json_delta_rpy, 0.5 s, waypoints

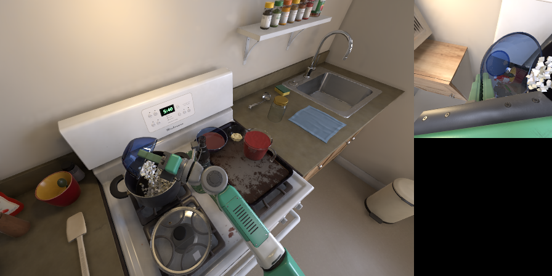R 633 -66 1205, 79 60 14, 34 -23 -91, 3. Base. Head -34 47. Camera 266 -45 1614, 56 -39 -73, -56 -83 0

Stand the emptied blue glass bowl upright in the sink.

{"arm": {"position": {"x": -28.7, "y": -28.2, "z": -10.1}, "rotation": {"roll": 11.6, "pitch": -11.5, "yaw": -1.3}, "grip": 0.00}}
